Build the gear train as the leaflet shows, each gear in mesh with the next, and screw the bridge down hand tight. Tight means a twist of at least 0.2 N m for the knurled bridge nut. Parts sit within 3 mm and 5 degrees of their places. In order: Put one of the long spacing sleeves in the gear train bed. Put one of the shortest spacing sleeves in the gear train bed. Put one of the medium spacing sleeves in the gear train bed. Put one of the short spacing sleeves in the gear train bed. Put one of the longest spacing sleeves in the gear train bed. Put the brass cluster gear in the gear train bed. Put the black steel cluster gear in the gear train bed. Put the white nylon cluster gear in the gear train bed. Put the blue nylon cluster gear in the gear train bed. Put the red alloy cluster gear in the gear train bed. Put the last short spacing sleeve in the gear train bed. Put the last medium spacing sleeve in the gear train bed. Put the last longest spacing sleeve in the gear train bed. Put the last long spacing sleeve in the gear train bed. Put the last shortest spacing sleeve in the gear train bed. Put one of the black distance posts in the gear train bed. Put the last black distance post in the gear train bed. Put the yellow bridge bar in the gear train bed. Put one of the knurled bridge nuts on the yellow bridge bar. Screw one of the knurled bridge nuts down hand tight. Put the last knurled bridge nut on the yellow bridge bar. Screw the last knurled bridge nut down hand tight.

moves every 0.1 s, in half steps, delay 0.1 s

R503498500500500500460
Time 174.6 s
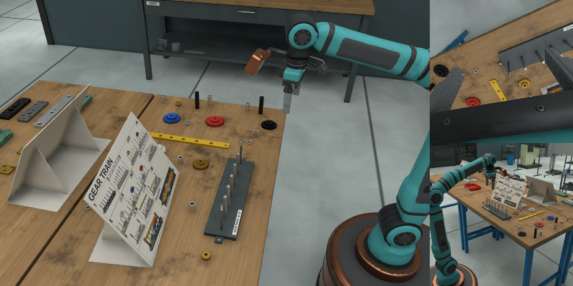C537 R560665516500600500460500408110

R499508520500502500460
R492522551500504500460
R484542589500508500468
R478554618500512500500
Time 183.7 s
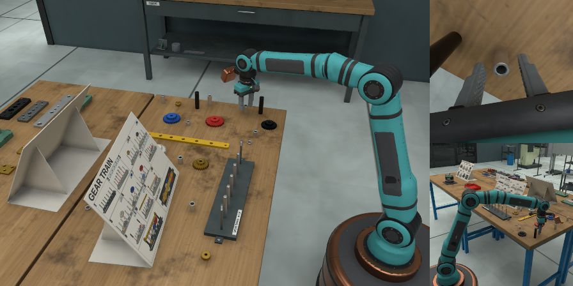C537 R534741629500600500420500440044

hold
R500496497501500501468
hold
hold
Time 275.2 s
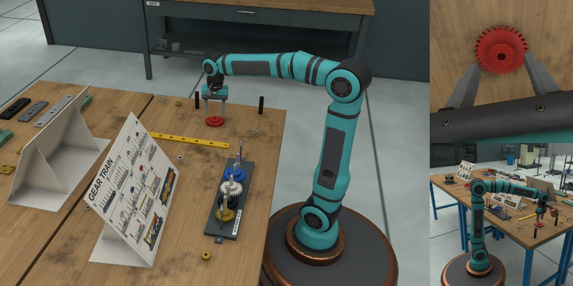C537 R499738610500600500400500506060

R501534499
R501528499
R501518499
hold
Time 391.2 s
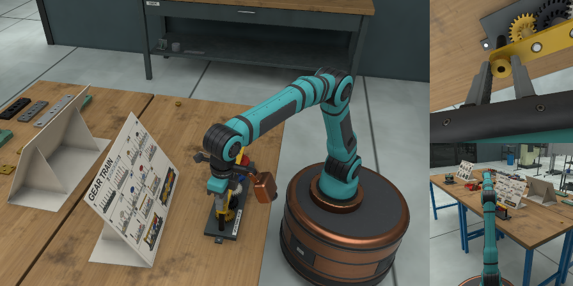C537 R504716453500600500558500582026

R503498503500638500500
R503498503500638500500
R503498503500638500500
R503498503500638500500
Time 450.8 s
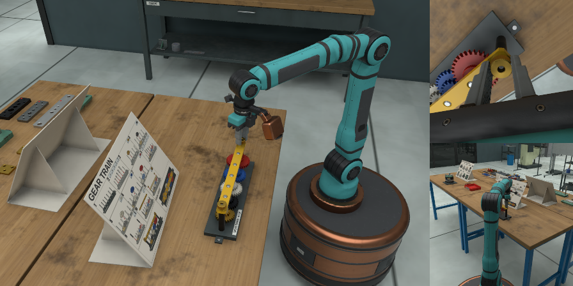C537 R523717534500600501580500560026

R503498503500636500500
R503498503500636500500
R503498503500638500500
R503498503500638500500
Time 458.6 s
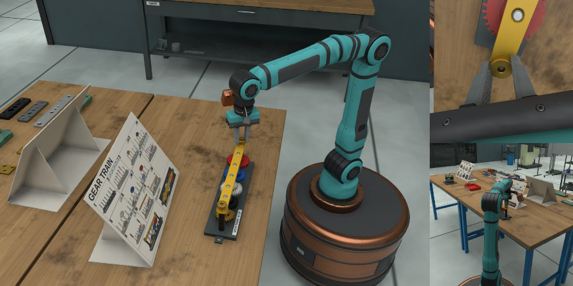C537 R523718534499600500401499486026

R501498501500574500500
R503498503
hold
hold
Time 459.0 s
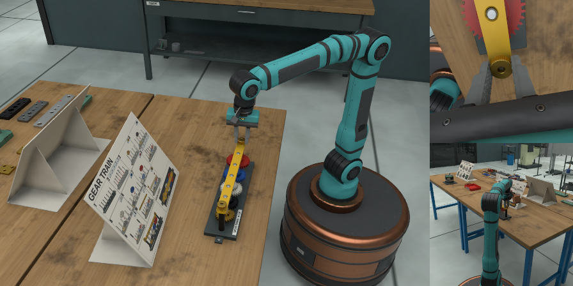C537 R523718534499600500402499518026

hold
R501498501500528500500
R501498501500550500500
R501498501500550500500
hold
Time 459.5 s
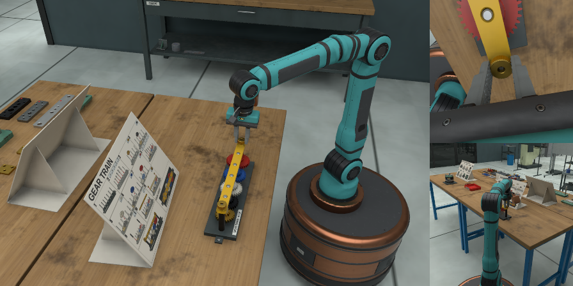C537 R523718534499600500406499534026

hold
hold
hold
R503498503500504500514
R503498503500502500512
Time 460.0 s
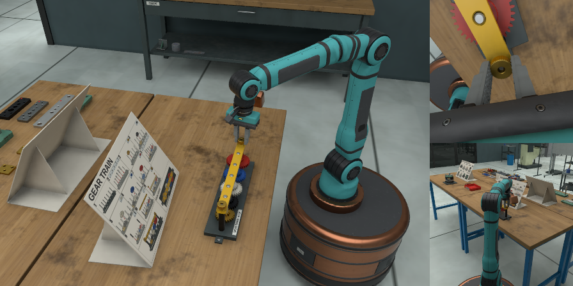C537 R523718534500600500408500540026

hold
hold
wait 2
R503472500
R506446503
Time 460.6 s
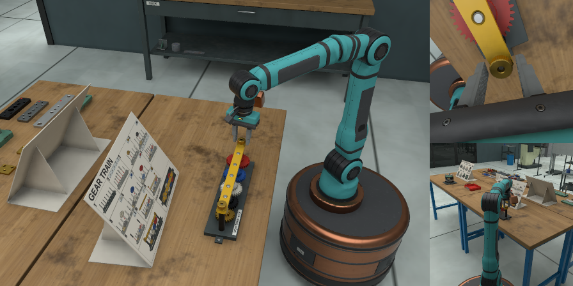C537 R523718534500600500409500541038

R522418509499492501500
R542404519499484501522
R561394528500476500500
R572390531500472500500
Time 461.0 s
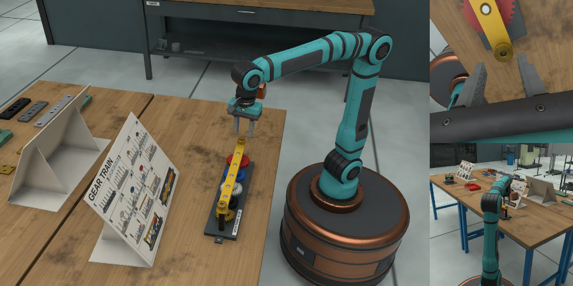C537 R527705536499600500407499536060

R574398533500472500500
R571410533500474500500
R560428529500482500500
R549446523500488500500
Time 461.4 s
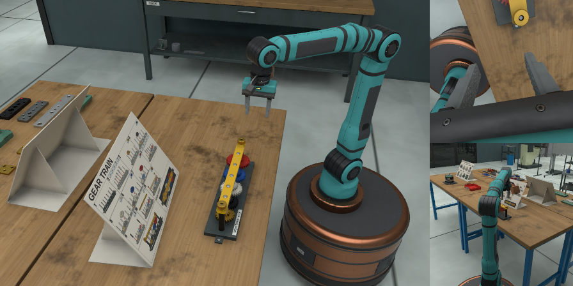C537 R539688541499600500402499521060

R529468514
R517484506
hold
hold
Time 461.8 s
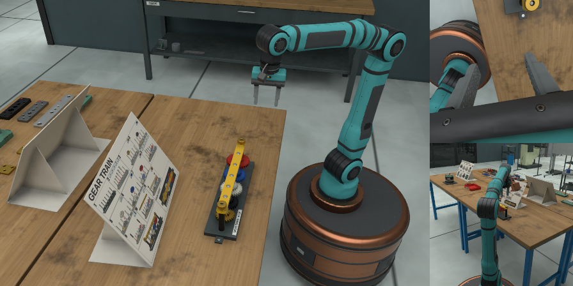C537 R544683543499600500401499517060

R501498501500498500500
hold
hold
hold
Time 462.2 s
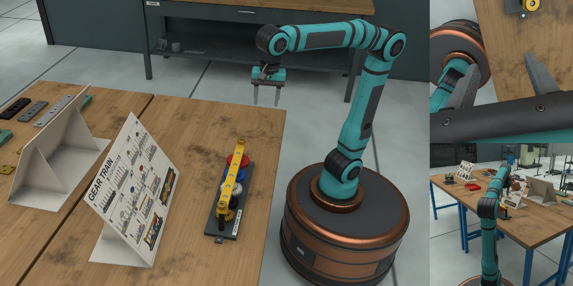C537 R544683543499600500401499516060

hold
hold
hold
hold
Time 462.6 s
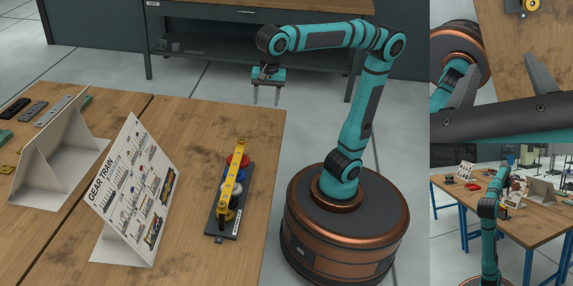C537 R544683543499600500401499516060

hold
hold
hold
hold
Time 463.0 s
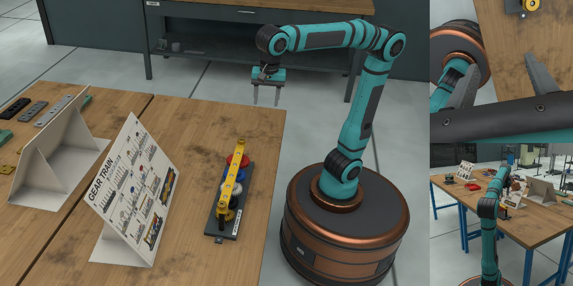C537 R544683543499600500401499516060

done
